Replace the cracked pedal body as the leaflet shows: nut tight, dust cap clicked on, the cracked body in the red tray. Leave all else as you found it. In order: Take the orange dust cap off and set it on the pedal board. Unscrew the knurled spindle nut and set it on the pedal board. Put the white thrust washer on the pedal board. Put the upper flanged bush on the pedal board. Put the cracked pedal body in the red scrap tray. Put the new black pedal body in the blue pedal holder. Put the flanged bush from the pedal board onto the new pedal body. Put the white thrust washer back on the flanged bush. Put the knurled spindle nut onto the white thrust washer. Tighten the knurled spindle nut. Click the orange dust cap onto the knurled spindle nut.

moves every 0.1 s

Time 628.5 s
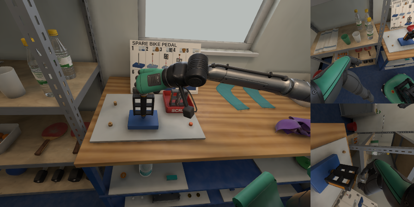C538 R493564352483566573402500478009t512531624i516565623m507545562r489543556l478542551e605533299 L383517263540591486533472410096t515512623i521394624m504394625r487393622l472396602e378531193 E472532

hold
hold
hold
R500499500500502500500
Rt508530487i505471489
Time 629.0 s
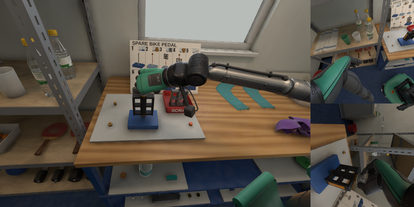C538 R493564353481566573403499476009t513531624i515566624m507545562r489543556l478542551e605533299 L383517263540591486533472410096t515512623i521394624m504394625r487393622l472396602e378531193 E472532

R500499500500502501500t501506499i500495499
Rt500499500i500501500
R501499500500501500500i500502500
R501498500500500499500t501500499i500502500
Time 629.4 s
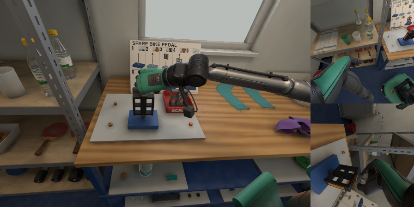C538 R493564352482566573403498477013t512528625i515567624m507545562r489543556l478542551e605533299 L383517263540591486533472410096t515512623i521394624m504394625r487393622l472396602e378531193 E472532

R501496500t501499499i501502500
R500492500t501491500i500508501m500499503r500499502l500499502
R500485499t501488500i500513501m500498507r501497504l500499503
R504481499500501500500t502492501i500509501m500498507r500498506l501497504
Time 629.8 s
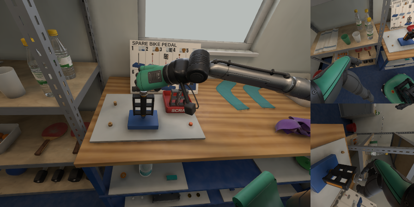C538 R493561352482566573403499477024t513521624i515576625m507544566r490541558l478541553e605532299 L383517263540591486533472410096t515512623i521394624m504394625r487393622l472396602e378531193 E472532

R515482499499503501500t501497500i500502500m500499507r500499503l501499505
R526487500496509503500t501500500i500497500m500500505r500500502
R537492500490520507500i500496500r500500502l500501503
R542497500486529510500i500497500l500500502
